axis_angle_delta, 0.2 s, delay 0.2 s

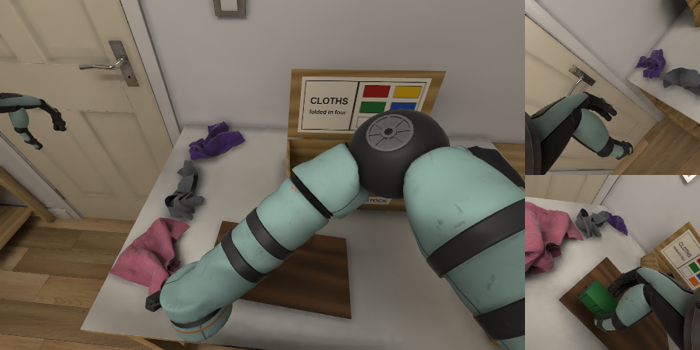R 346 111 54, 0 0 -100, 100 -6 0, 43, tips 12 11 105, 18 67 105, 3 67 106. L 540 509 242, 0 0 -100, -100 7 0, 50, tips 13 -8 105, 18 -70 106, 4 -70 105. Base. Head 5 38. Camera 159 11 563, 68 7 -73, 9 -100 -1

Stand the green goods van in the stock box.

right position: 0.0 0.0 -0.7; rotation: -0.04 0.15 -0.99 0.5; thumb: 0.0 0.0 0.0; index: 0.0 0.0 0.0; middle: 0.0 0.0 0.0
left position: 0.0 0.0 0.0; rotation: 0.98 0.16 -0.09 0.1; thumb: 0.0 -0.1 0.0; index: 0.0 0.0 0.0; middle: 0.0 0.0 0.0
base: 0.0 0.0 0.0
